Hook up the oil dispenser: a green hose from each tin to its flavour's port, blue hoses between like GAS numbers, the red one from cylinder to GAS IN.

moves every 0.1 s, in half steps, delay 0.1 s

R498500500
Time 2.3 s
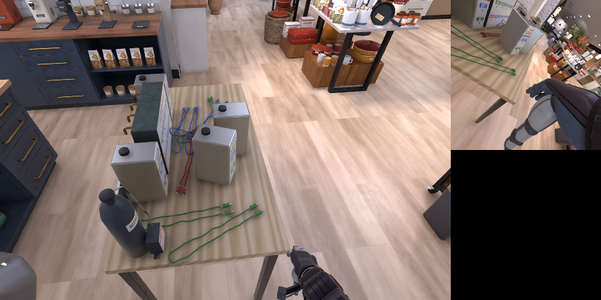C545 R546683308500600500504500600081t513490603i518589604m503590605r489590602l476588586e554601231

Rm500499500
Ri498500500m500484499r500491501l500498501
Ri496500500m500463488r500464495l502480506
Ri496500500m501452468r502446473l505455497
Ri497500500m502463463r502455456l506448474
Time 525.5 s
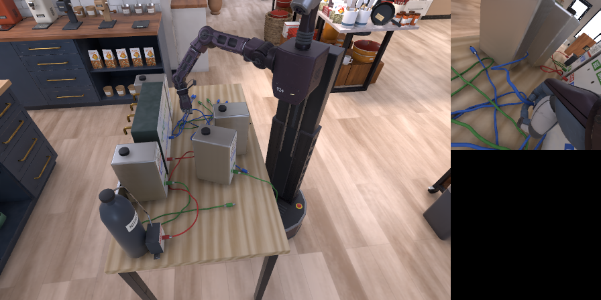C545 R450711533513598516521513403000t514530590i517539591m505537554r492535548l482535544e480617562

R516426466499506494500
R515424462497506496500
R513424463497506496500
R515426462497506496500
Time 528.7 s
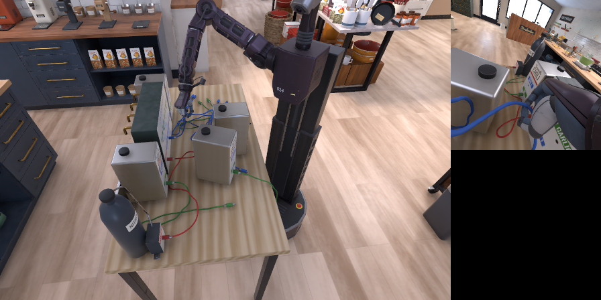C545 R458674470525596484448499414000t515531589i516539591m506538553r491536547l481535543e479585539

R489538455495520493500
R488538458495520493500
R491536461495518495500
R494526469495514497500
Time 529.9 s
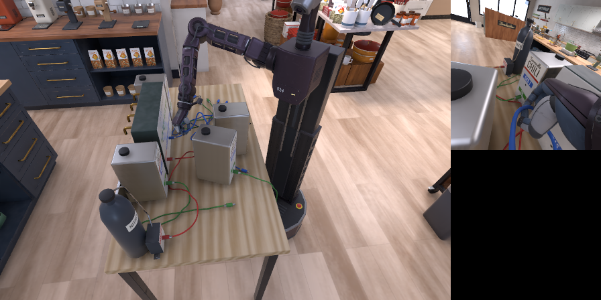C545 R454686456527593473431499427000t515531589i516539591m506538553r491536547l482535543e470600532

R491502538492490491500
R488502545491486487500
R490504543494488489500
R493502530495492493500
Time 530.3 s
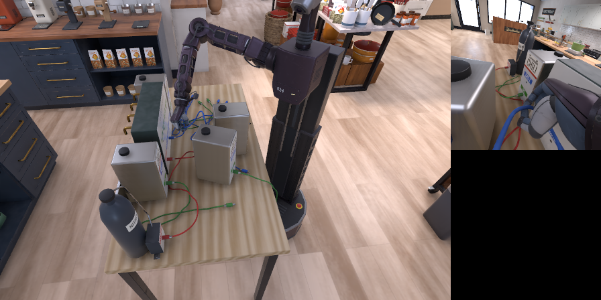C545 R452687464535589471437500422000t515531589i516539591m506538553r491536547l481535543e471602538

R499502515497496496500
R501500506
hold
hold
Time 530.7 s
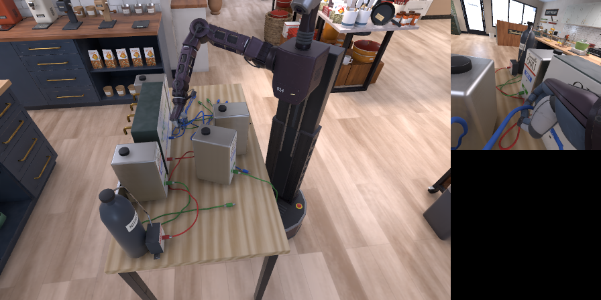C545 R451687467538588470439500421000t515531589i516539591m506538553r491536547l481535543e472604541

hold
R502502498
R502514498e500520502
R502530500e501536504
R502546500e500550502
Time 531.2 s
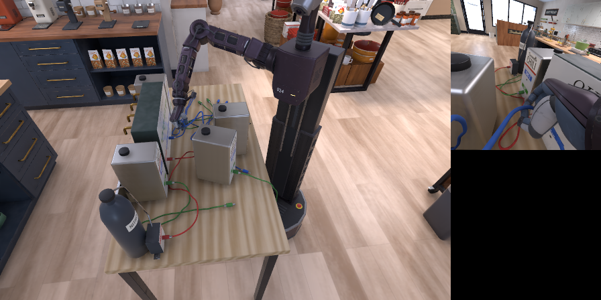C545 R451689467538588470439500421000t515531589i516539591m506538553r491536547l481535543e472605541

R502554500e498556500
R502556498e498558500
R502554500e498556500
R504548499e498550500
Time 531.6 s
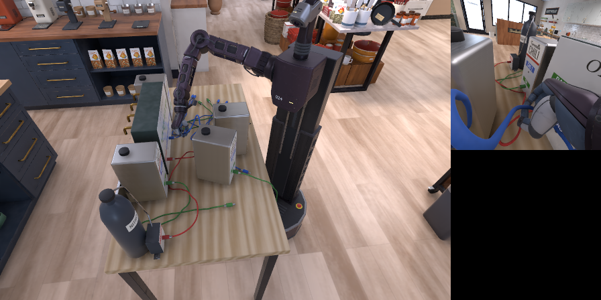C545 R451700467538588470439500421000t515531589i516539591m506538553r491536547l481535543e471616541

R504538499e500542502
R504538499e500542502
R502538500e500542500
R502530500e502534500
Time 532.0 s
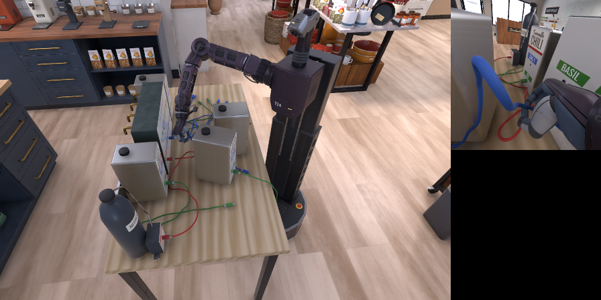C545 R451709467538588470439500421000t515531589i516539591m506538553r491536547l481535543e471625541

hold
hold
hold
hold
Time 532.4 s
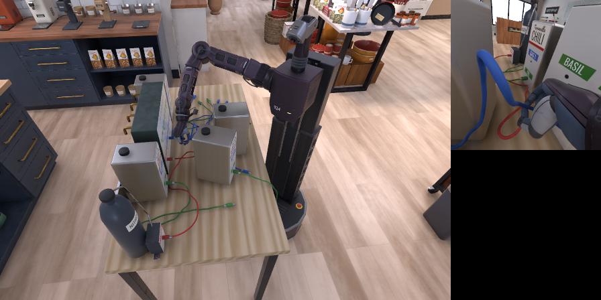C545 R451712467538588470439500421000t515531589i516539591m506538553r491536547l481535543e472629541

hold
Ri501495496
Rt500497504i500503502m500500502r500500501l500500501
Rt499485508i497522508m500499503r500499504l500499503
Rt497472509i496535508m500498507r500499505l501498505
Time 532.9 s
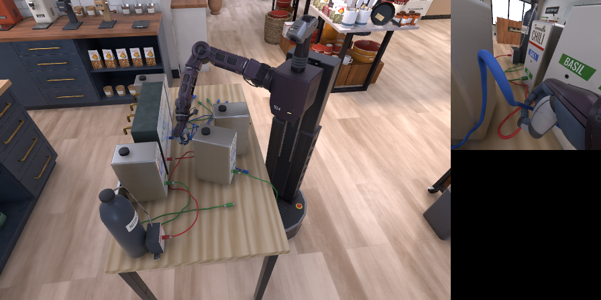C545 R451712467538588470439500421000t514530591i517541592m506538554r491536548l481535543e472629541

Rt498475506i496533506m500499507l501498506
Rt499483502m500500506
R502498500r500500502
R500488500
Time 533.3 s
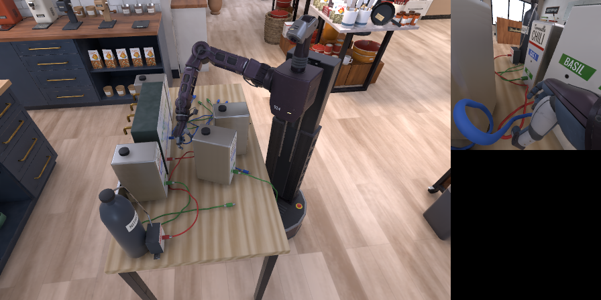C545 R451712467538588470439500421040t512504599i512576600m506537561r491535553l482533549e472629541

R496476503r500500502
R496460509
R495448515
R497444519502498502500r500499501
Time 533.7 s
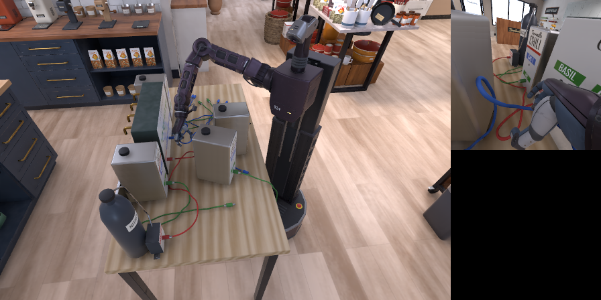C545 R450706469538588470439500421042t513502599i512577600m506537562r491535555l482533550e473625542

R498444523
R499444525502500502500
R499444527503500504500
R503444526503500504500
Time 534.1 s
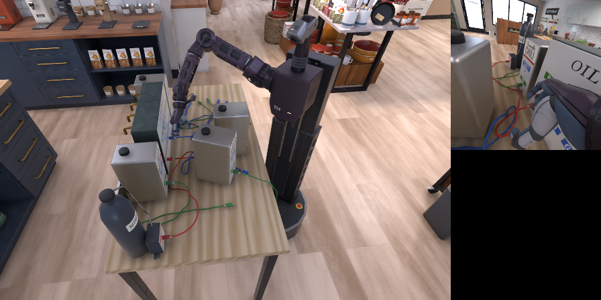C545 R449695473537588471439500421042t513502599i512577600m505537562r491534555l482533550e477615544

R505446524505500503500
R505446526505500505500
R507446525505500505500
R507444525505500505500
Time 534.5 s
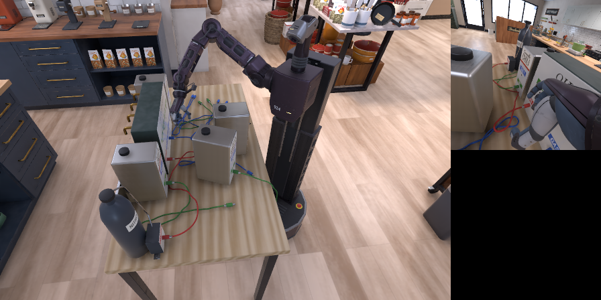C545 R449684479534590474439500421042t513502599i512577600m506537562r491534555l482533550e484605546

R509446525505500505500
R508456521505498505500
R505468513
R503484506502500502500
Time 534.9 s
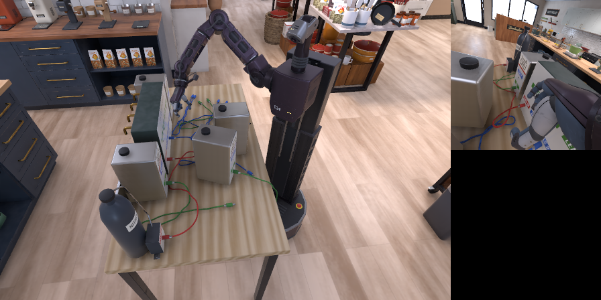C545 R451674484531592476439500421042t513502599i512577600m506537562r491534555l482533550e492596547

R500494502
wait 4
Rt500497503i500504503
Rt500493505i500508505
Rt501490505i501508505
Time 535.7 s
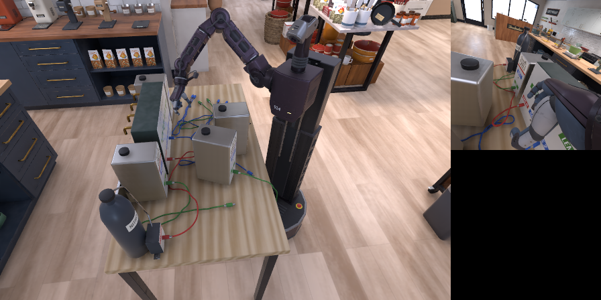C545 R450673485530593477439500421043t513502599i512578600m505537562r491534555l482533550e493595547

Rt501490502i501507501
Rt500494500
hold
hold
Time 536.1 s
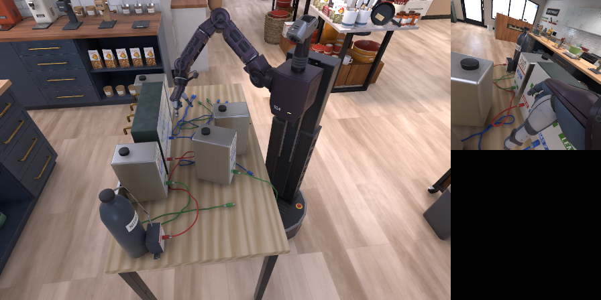C545 R450673485530593477439500421060t513490603i513588604m506537562r491534555l482533550e493595547

Ri500501500
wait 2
R502496498
R502484498e499492506
R504468497e499474506
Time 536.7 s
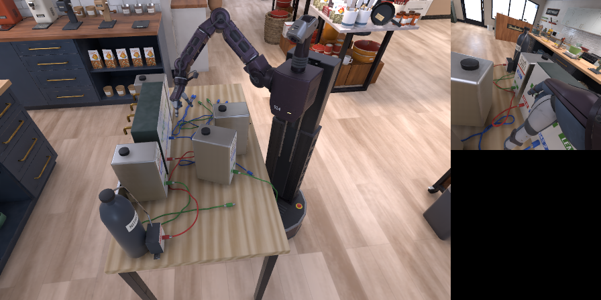C545 R450672485530592477439500421061t513490603i513589604m505537562r491534555l482533550e493595547

R504452499e500458502
R502444500e504450499
R502444500e504452499
R502452498e500458500
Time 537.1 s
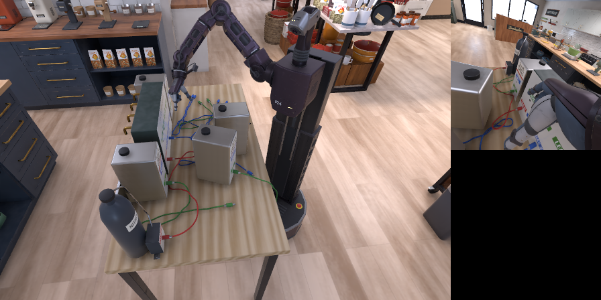C545 R450662485530593477439500421061t513490603i513589604m505537562r491534555l482533550e494587547

R502458498e498460500
R502460498e496462501
R502458500e498460500
R502460500e498460502
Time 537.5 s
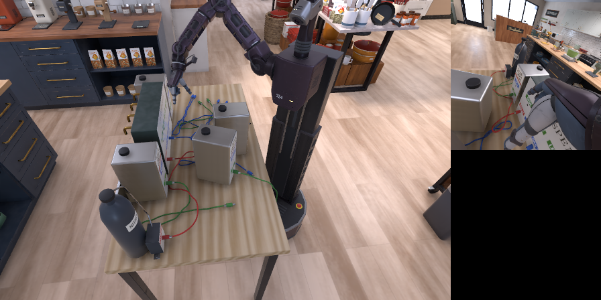C545 R450654484530592477439500421061t513490603i513589604m506537562r491534555l482533550e494578547

R504466499e494464503
R504478497e493474503
hold
hold
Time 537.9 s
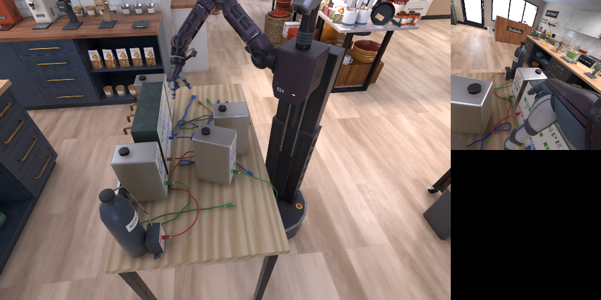C545 R451648485530593477439500421061t513490603i513589604m506537562r491534555l482533550e494570547

hold
hold
hold
R502498500 B500502500
B500507500
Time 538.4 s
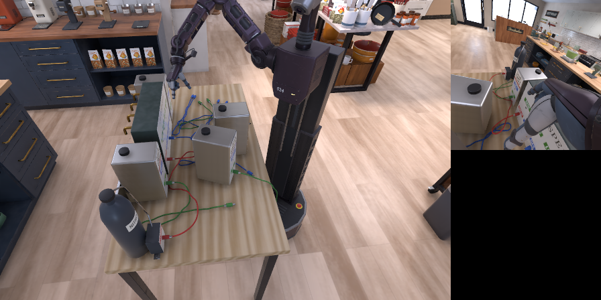C545 R451648484530592477439500421061t513490603i513589604m506537562r491534555l482533550e494570547

B501515500
B501525500
B501533500
B501540500
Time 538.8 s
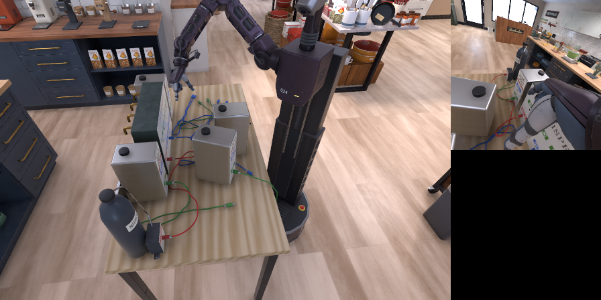C545 R456648480530592477439500421061t513490603i513589604m506537562r491534555l482533550e498570543

B502546500
B502553500
B503558500
B503563500
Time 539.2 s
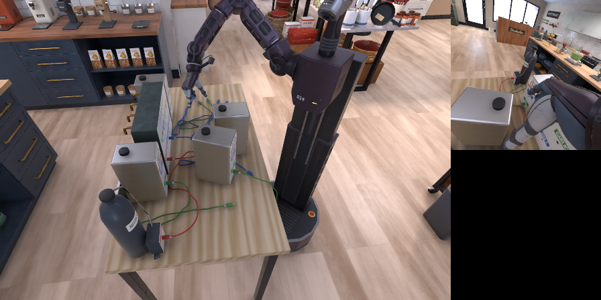C545 R472648466530592477439500421061t513490603i513589604m506537562r491534555l482533550e513570530

B503566500
B502570500
B503571500
B503571500
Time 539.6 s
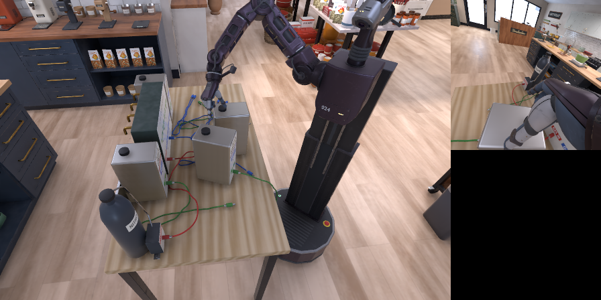C545 R494648447530592477439500421061t513490603i513589604m506537562r491534555l482533550e534570512

B503571500
B502570500
B503567500
B503565500
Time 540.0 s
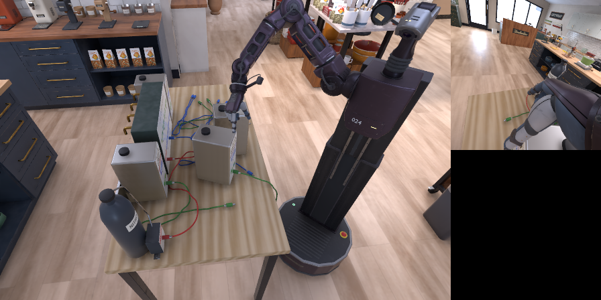C545 R517648426530593477439500421061t513490603i513589604m506537562r491534555l482533550e557570492

B502560500
B502555500
B502549500
B502543500
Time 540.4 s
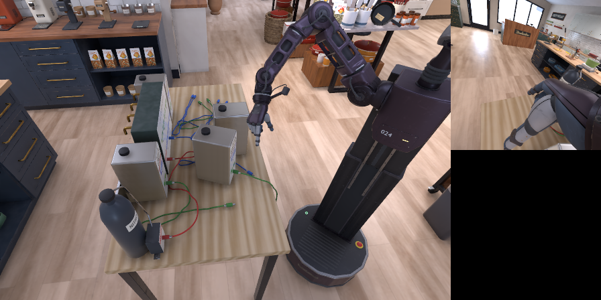C545 R536648410530593477439500421061t513490603i513589604m506537562r491534555l482533550e576570474

B501536500
B501528500
B501519500
B501511500
